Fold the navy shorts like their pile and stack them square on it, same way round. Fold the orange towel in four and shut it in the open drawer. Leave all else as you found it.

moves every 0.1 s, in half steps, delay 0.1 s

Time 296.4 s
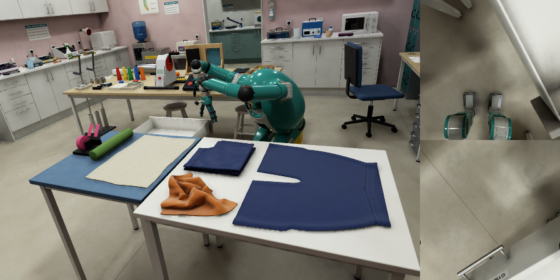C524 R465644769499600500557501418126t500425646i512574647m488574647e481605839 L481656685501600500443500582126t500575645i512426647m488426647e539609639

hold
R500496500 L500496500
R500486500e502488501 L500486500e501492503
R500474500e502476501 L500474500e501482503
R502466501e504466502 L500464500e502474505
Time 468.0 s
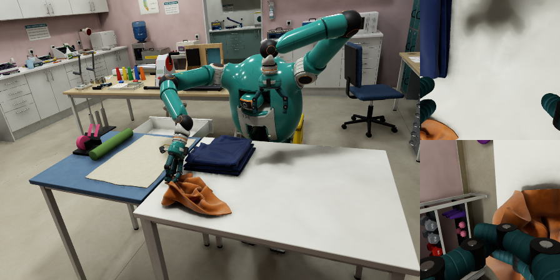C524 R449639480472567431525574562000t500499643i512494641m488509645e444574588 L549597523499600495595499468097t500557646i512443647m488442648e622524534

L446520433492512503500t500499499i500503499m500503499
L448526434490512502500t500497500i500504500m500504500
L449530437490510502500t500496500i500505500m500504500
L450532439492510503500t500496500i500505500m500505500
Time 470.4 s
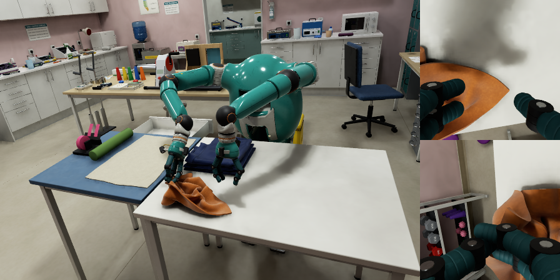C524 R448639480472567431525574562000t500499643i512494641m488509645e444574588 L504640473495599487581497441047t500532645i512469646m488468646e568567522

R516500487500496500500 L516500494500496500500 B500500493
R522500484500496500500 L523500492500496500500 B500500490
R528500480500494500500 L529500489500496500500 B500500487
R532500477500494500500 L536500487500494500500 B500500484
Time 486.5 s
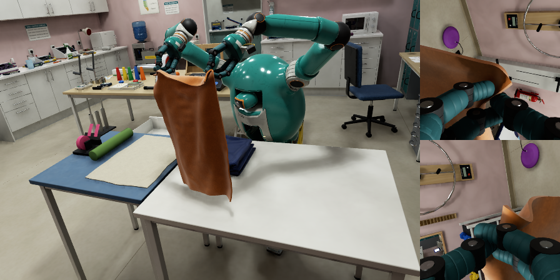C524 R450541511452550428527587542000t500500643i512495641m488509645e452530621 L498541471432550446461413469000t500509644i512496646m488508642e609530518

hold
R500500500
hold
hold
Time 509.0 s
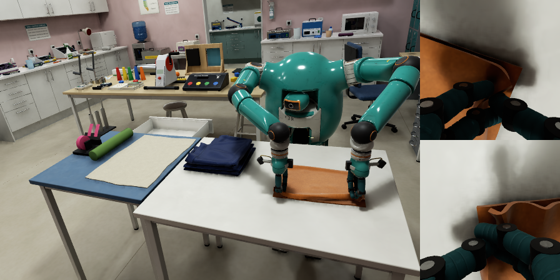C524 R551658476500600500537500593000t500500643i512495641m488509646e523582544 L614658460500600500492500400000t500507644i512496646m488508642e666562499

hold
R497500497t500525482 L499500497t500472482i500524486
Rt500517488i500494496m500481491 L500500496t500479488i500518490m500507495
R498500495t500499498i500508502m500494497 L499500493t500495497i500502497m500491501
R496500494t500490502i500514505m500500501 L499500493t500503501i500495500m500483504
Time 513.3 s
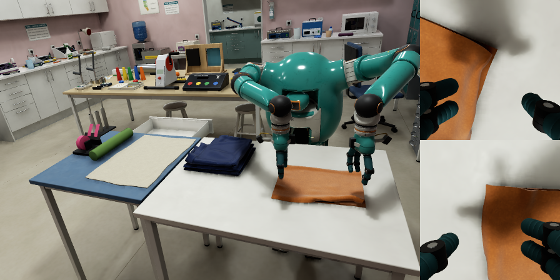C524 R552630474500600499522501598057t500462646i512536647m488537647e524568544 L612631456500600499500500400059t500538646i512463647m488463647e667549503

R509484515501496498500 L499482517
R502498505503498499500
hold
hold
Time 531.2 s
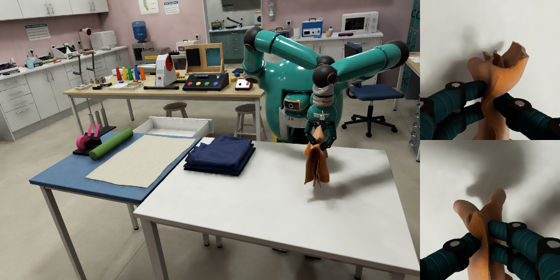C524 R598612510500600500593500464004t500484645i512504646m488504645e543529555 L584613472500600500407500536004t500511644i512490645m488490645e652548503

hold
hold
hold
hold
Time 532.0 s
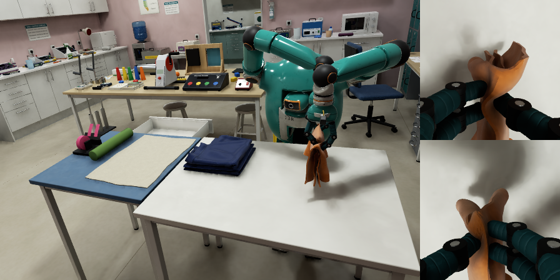C524 R596612511500600499595500469003t500484645i512504646m488504645e541528556 L585612473500600500405500531004t500511644i512490645m488490645e654547503

R475498526497472503500 L512496518497472501500
R474498526497472503500 L513496521497472501500
R474496526497470501500 L515496522499472502500
R472496525497470503500 L513496521498470504500
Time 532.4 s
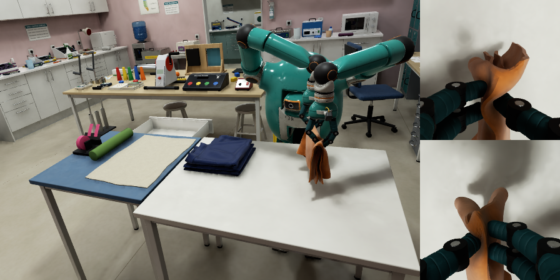C524 R591611517499600496599501490003t500484644i512505646m488504645e533526560 L587611477499600497401499511004t500511644i512490645m488490646e659544504

R472498525497470503500 L512496523497470503500
R473496523498470504500 L513496525497470501500
R473496521498470504500 L515498526499470502500e521480511
R473496521499470502500e472492519 L512498527498470504500t500470481
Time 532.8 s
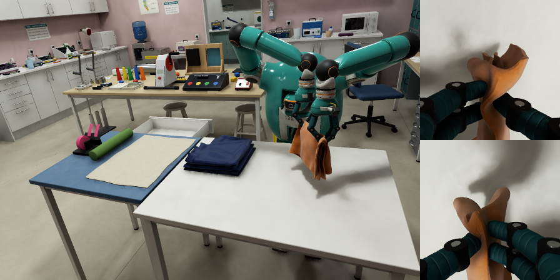C524 R584611522498600494599503513002t500485644i512505646m488504645e526524563 L590611482498600495401498488004t500511644i512490645m488490645e663540506

R472496519497470503500e472492520 L513496530498470504500
R473496517497472503500 L513494530498470504500
R473500517498472504500 L513500530499470502500
R473496517498470504500 L511496531498470504500
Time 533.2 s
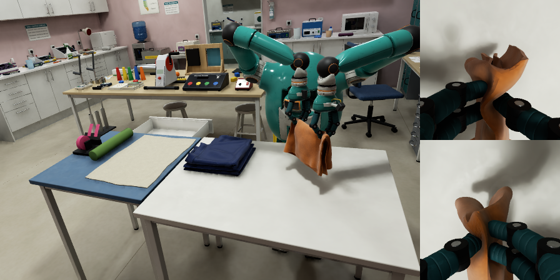C524 R578610526497600492594505534002t500485644i512505646m488503645e520524567 L593610489497600492406495466004t500511644i512490645m488490645e667537509

R474496515498470504500 L512496533498470504500
R475496513498470504500 L511496535498470504500
R477498514498470506500 L511498535498470504500
R477498512498470506500 L511498535500470504500
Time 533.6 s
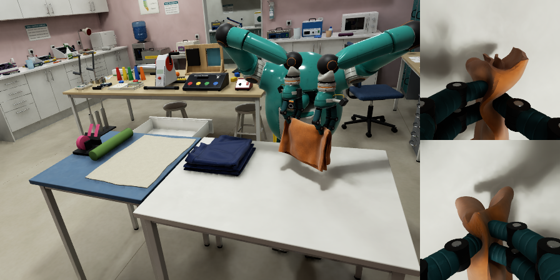C524 R573609529496599490583509555002t500485644i512505646m488503645e514524570 L595609496496599490416491446003t500510644i512491645m488490645e671534511

R476496509498470504500 L510496537500470504500
R476496509498470504500 L507496538498470504500
R478496510498472506500 L506496537498470504500
R481496509498472506500e484498517 L505496539499470506500e504478515
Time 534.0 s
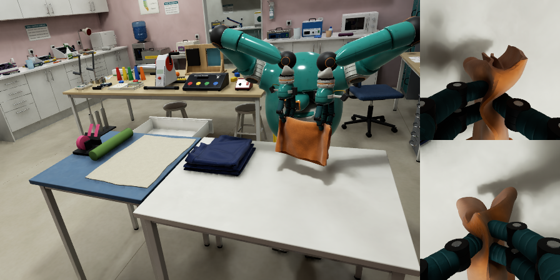C524 R567609531496599487568512572001t500486644i512505646m488503645e508525574 L597609505496599488431488429002t500510644i512491645m488490645e673531514

R482498507498470506500 L507498540499472506500
R482498507498470506500 L507498540500472504500
R484498506500472504500 L503498538500472504500
R485496504498476504500 L500496535500474504500
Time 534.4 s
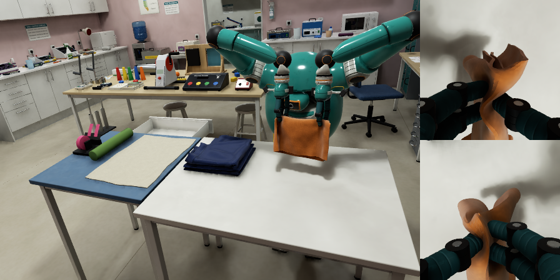C524 R563608533495599485550516585001t500486644i512505646m488503645e504526576 L599608513494599486449485415002t500510644i512491645m488491645e673526517

R488498503498480504500 L501496529498480504500
R492498503498486504500 L501498522499486502500
R497500501499492502500i500475485 L502500512501492503500
R500500500
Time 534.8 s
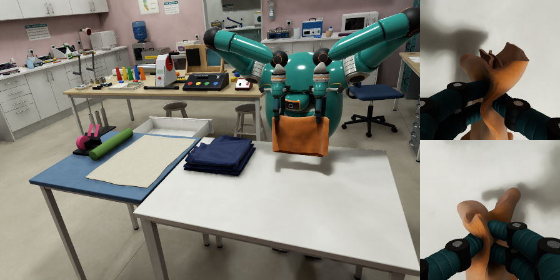C524 R561607534494598483538518591000t500486644i512505646m488503645e502527578 L598607519494599484461483410002t500510644i512491645m488491645e672524518

hold
hold
hold
hold
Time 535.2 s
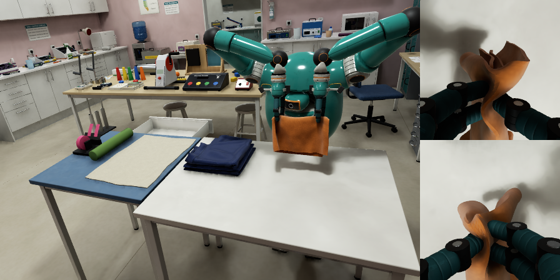C524 R561608533494598483538517591000t500486644i512505646m488503645e502527578 L599608519493599484461483409002t500510644i512491645m488491645e672525518

hold
hold
hold
hold
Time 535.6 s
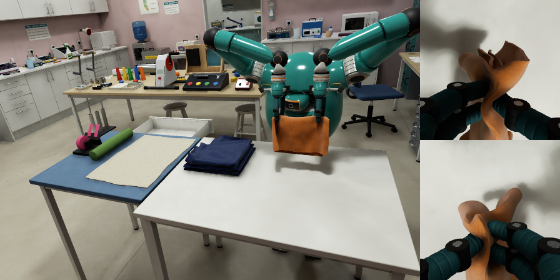C524 R561608533494598483538517591000t500486644i512505646m488503645e502527578 L599608519493599485461483409002t500510644i512491645m488491645e672525518

hold
hold
hold
hold
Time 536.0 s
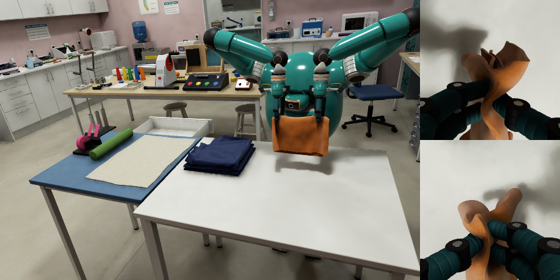C524 R561608533494598483538517591000t500486644i512505646m488503645e502527578 L599608519493599485461483409002t500510644i512491645m488491645e672525518

hold
hold
hold
B498499500
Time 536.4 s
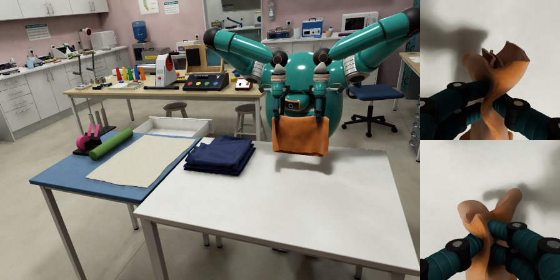C524 R561608533494598483538517591000t500486644i512505646m488503645e502527578 L599608519493599484461483409002t500510644i512491645m488491645e672525518

B494496500
B488493500
L498498504498498499500 B481489500
B475484500
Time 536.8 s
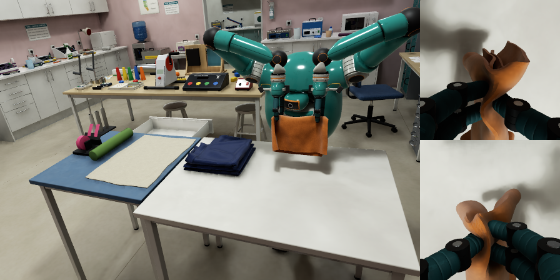C524 R560608537494598484538517591000t500486644i512505646m488503645e501527583 L598608523494599485461483409002t500510644i512491645m488491645e671524524

B469480499
L498498504 B463478499
B458475500
B455472500
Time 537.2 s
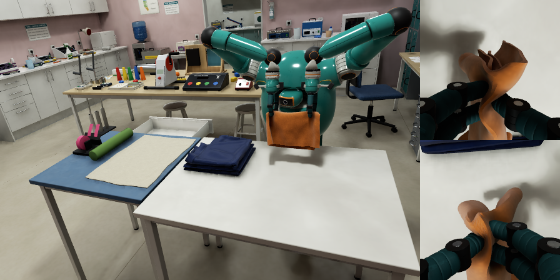C524 R557608554494598484538517591000t500486644i512505646m488503645e498527602 L594608540494599484462483409002t500510644i512491645m488491645e668524542

B451469499
B447467499
B444466499
B442465500
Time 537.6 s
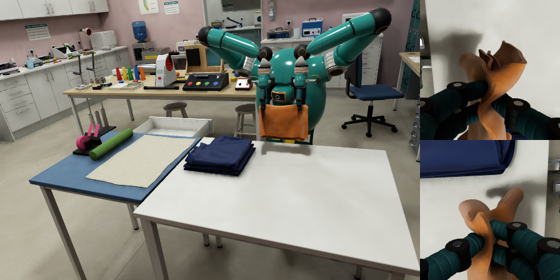C524 R552608580494598484538517591000t500486644i512505646m488503645e493527629 L589608566494599484462483409002t500510644i512491645m488491645e662524569

B440464500
B440463499
B440463499
B441464499
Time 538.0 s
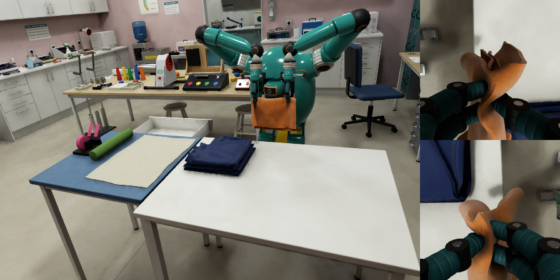C524 R547608611494598483538517591000t500486644i512505646m488503645e487527660 L584607597494599484461483409002t500510644i512491645m488491645e657524599

B442464499
B444466499
B447468500
B450470500
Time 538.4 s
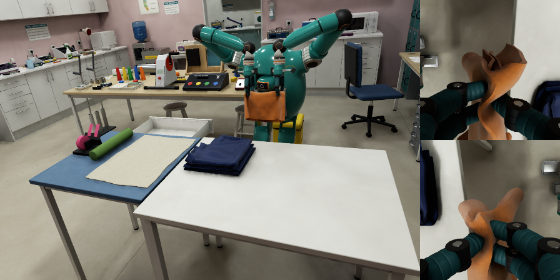C524 R541608641494598483539518591000t500486644i512505646m488503645e482527689 L578607626494598484461483409002t500510644i512491645m488491645e651524628

B454472500
B459474499
B464477499
B469481500
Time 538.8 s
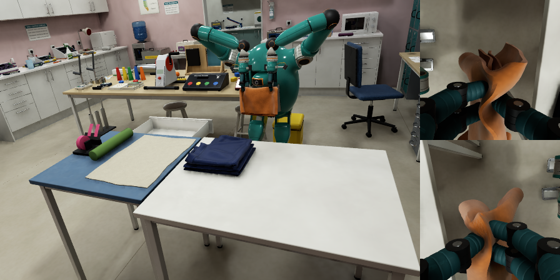C524 R537607664494598483539518591000t500486644i512505646m488503645e478527711 L574607649494598484461483410002t500510644i512491645m488491645e647524649

B475485500
B481489500
B488492500
B494496500
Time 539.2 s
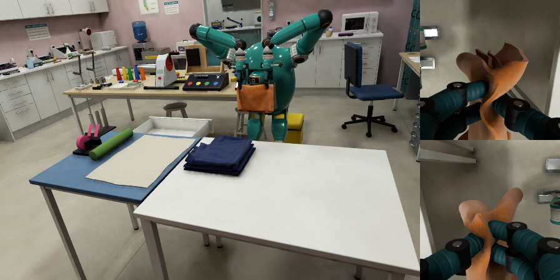C524 R535607676494598483539518591000t500486644i512505646m488503645e476527721 L572607661494598484461483410002t500510644i512491645m488491645e646524660

hold
B500498500
B500495500
B500492500
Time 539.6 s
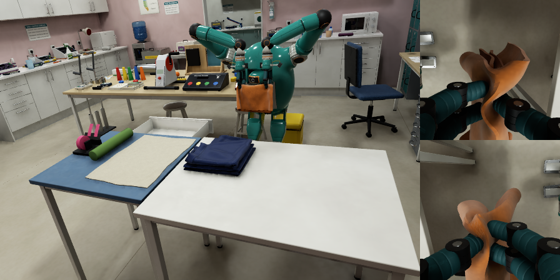C524 R535608676494598484539517591000t500486644i512505646m488503645e475527721 L572608661494599484461483409002t500510644i512491645m488491645e645524660

B500490500
B499488500
B499486500
B500484500
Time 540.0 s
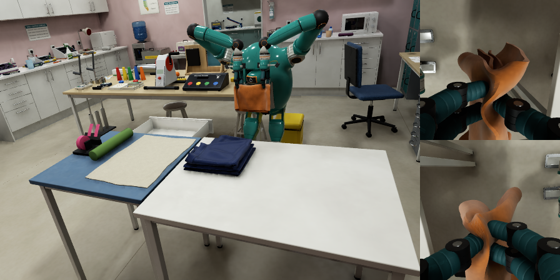C524 R530608678494598484539517591000t500486644i512505646m488503645e471527723 L567608663494599484461483410002t500510644i512491645m488491645e640524662

B500481499
B500479499
L497500501500500500500 B500477500
B500476500
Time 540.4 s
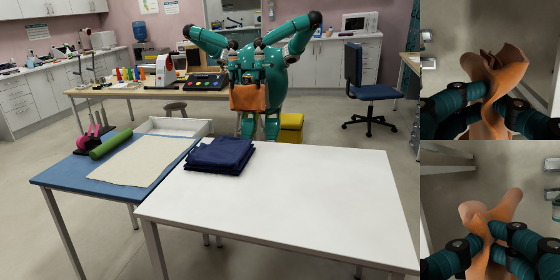C524 R522608681494598484539517590000t500486644i512505646m488503645e462527727 L559608667494599484461483410002t500510644i512491645m488491645e631524666

B500474500
L500500500 B500472500
B500470500
B500469500
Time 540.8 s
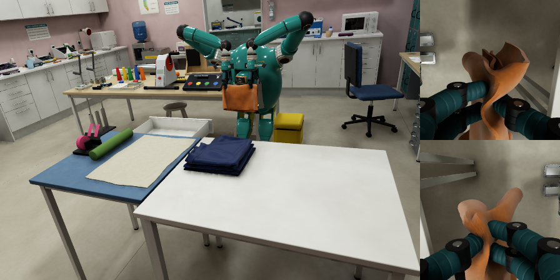C524 R511608686494598484539517591000t500486644i512505646m488503645e451527731 L548608671494599484461483410002t500510644i512491645m488491645e620524670

B500468500
B500466500
B500465500
B500464500
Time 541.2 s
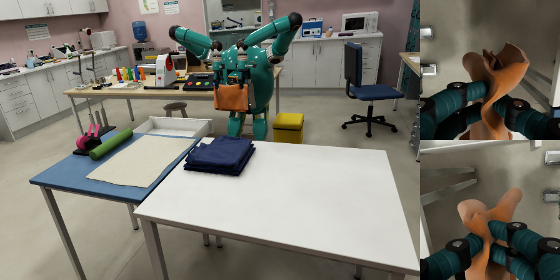C524 R497608691494598484539517591000t500486644i512505646m488503645e437527737 L535608676494599484461483410002t500510644i512491645m488491645e606524676

B500463500
B500462500
B500461499
B500461499
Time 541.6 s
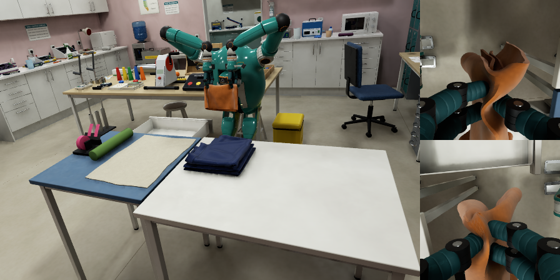C524 R482608697494598484539517591000t500486644i512505646m488503645e421527743 L519608683494599484461483410002t500510644i512491645m488491645e590524682

B500461500
B500461500
B500460500
B500460500
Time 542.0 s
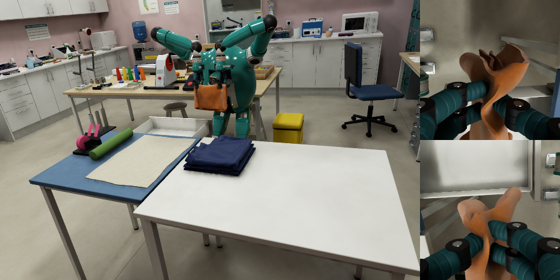C524 R466608704494598484539517590000t500486644i512505646m488503645e405527750 L503608689494599484461483410002t500510644i512491645m488491645e574524688

B500460500
B500461500
B500462500
B500462500
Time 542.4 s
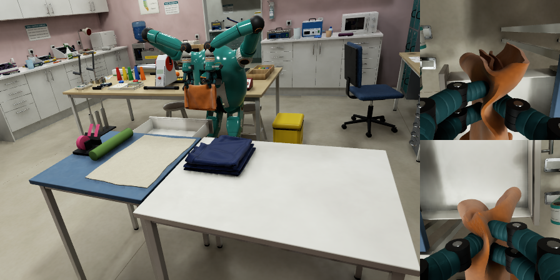C524 R449608711494598483539517590000t500486644i512505646m488503645e389527756 L486608696494599484461483410002t500510644i512491645m488491645e558524695

B500463500
B500464500
B500465499
B500466499
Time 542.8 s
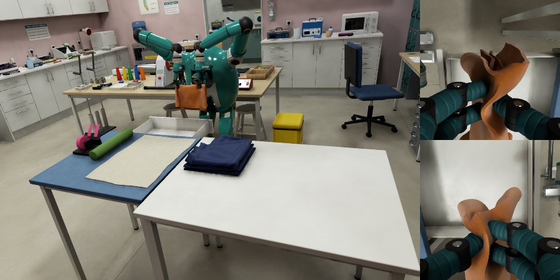C524 R434608717494598483539517590000t500486644i512505646m488503645e374527762 L471608702494599484461483410002t500510644i512491645m488491645e543524701

B500467500
B500468500
B500470500
B500472500
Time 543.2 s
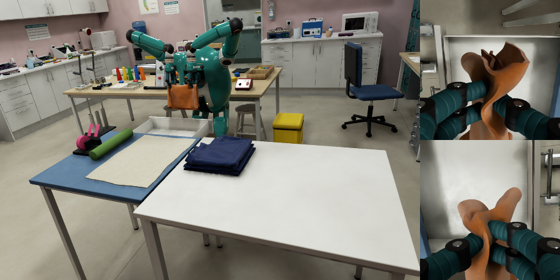C524 R420608722494598483539517590000t500486644i512505646m488503645e361527768 L458608707494599484460483410002t500510644i512491645m488491645e530524706

B500474500
B500475500
B500477500
B500479500
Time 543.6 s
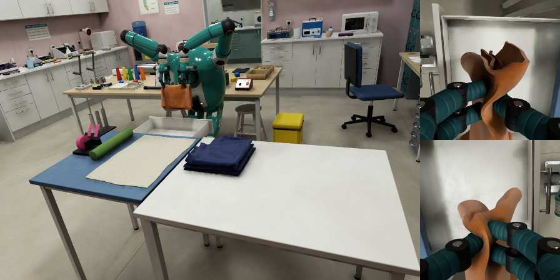C524 R410608726494598483539517590000t500486644i512505646m488503645e350527772 L447608711494599484460483410002t500510644i512491645m488491645e519524710

B500481500
B500483500
B500486500
B500488500
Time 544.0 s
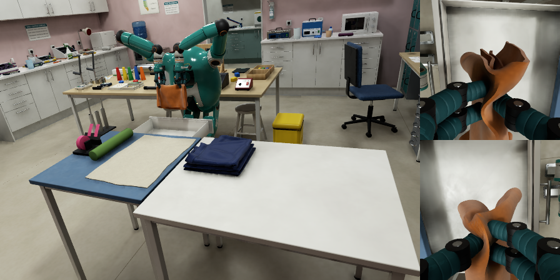C524 R402608729494598483539517590000t500486644i512505646m488503645e343527775 L439608714494599484460483410002t500510644i512491645m488491645e512524713

B500490500
B500492500
B500495500
B500497500
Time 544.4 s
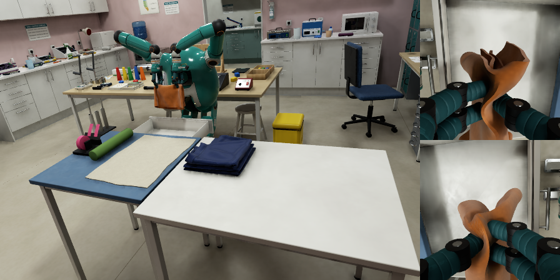C524 R399608731494598483539517590000t500486644i512505646m488503645e340527776 L436608716494599484460483410002t500510644i512491645m488491645e509524714

hold
hold
hold
hold
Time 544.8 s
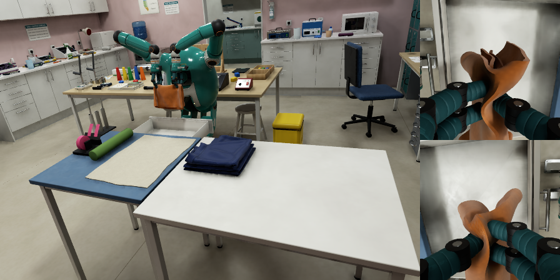C524 R398608731494598484539517590000t500486644i512505646m488503645e340527776 L435608716494599484460483410002t500510644i512491645m488491645e509524714

hold
hold
hold
R501512498503500499500 L501512498503500499500
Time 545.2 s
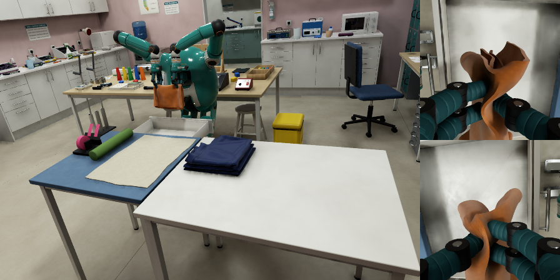C524 R398608731494598484539517590000t500486644i512505646m488503645e340527776 L435608716494599484460483410002t500510644i512491645m488491645e509524714

R500526496504498500500 L500526496504498500500
R499540493505498498500 L498540495505498498500
R499550493508498497500 L501550494508498497500
R500556496509498495500 L501558494508496497500
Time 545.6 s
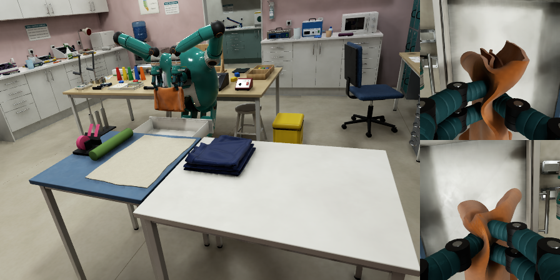C524 R398614730495599487539514591000t500486644i512505646m488503645e340531771 L435614715495599488461487409002t500510644i512491645m488491645e506528711

R501560494509498495500 L500560496508496497500
R500562496510498498500 L502562496511498496500e479530478
R499562497510498498500 L502562496511498496500t500472482e481530479
R502562496511496496500 L499562497510498498500e478532480
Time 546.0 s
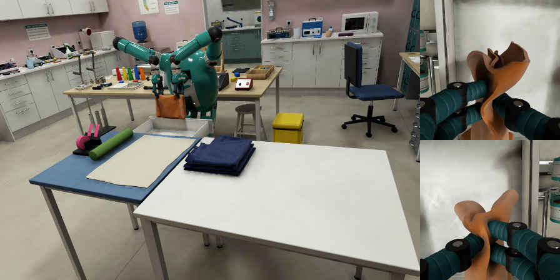C524 R398628729498600495537506593000t500487644i512505646m488503645e340539765 L436628714498600495462495407002t500510644i512491645m488491646e502535706

R501562498511496496500e505536474 L500562500511498496500e476532481
R500562500513498495500 L501562498513498495500
R500560500516500494500 L500562500516498494500
R502560501517500492500 L499560502518498495500
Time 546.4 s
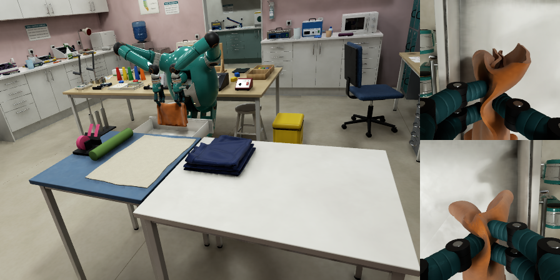C524 R398642729501600505536495593000t500487644i512505646m488503645e341549758 L436642714502600504464505407002t500510643i512491645m488490646e496544701

R501552503514500493500 L501552503515500496500
R501542503511500494500 L502542501511500496500
R501530503508500497500 L501530503508500497500
R501516503505500498500 L501516503505500498500m500524487
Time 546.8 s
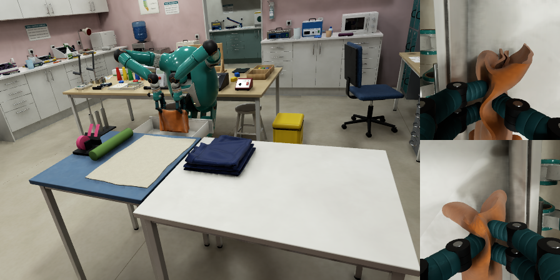C524 R399653730506599515535484592000t500487643i512505646m488503646e341557755 L436653715506599515464516408002t500509643i512491645m488490646e494552697

hold
hold
R500498500
hold
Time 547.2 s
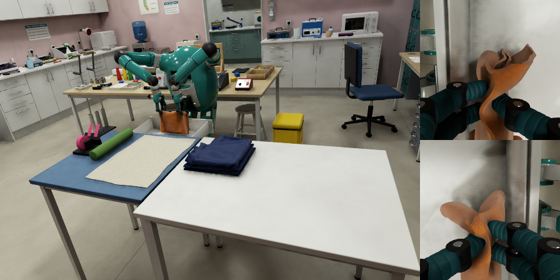C524 R399654730506598517536482592000t500487643i512505646m488503646e341558755 L436654716506598516464517408002t500509643i512491645m488490646e493553697

hold
hold
hold
R497506497 L497508497
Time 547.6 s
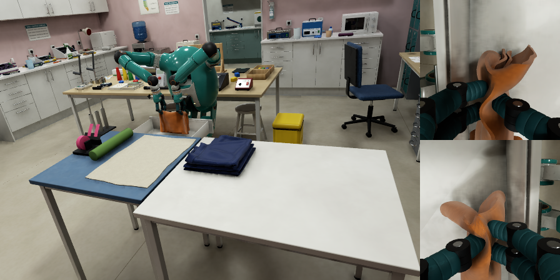C524 R399654730506598516536482592000t500487643i512505646m488503646e341558755 L436654716506598516464517408002t500509643i512491645m488490646e493553697

R497514492 L497516492503500499500
R497522488503500499500 L495524487503500497500
R494524484505500498500 L492528483503500497500
R492520479 L492522479
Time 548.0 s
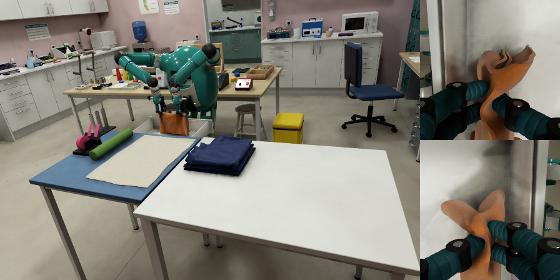C524 R398656729507598517536482592000t500487643i512505646m488503646e341560754 L436657714507598518464519409002t500509643i512491646m488490646e492556696

R490514474 L489516476503500499500
R488510468 L488510468
R485506463 L487506464
R484504461 L484504461
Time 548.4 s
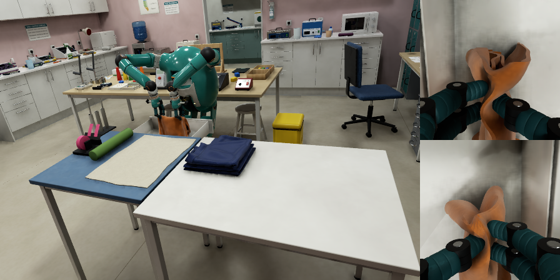C524 R395660722507598519535480591000t500487643i512505646m488503646e342565752 L433661707508598519464521409002t500509643i512491646m488490646e490561695

R484506461 L484506461
R484508462 L484506462
R485508465e513510490 L485508465
R488512468 L488514468
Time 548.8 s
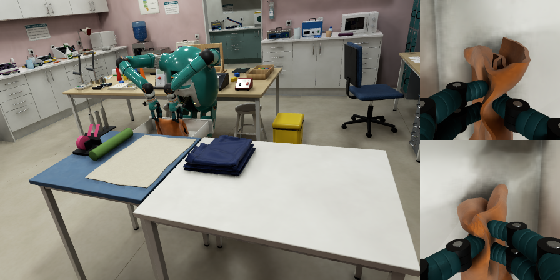C524 R392662713507598519535480591000t500487643i512505646m488503646e344568750 L429662699508598520464521409002t500509643i512491646m488490646e487565695

R490516474 L490518474
R492518479 L492516479
R494512484 L494510484
R497508492 L497506492
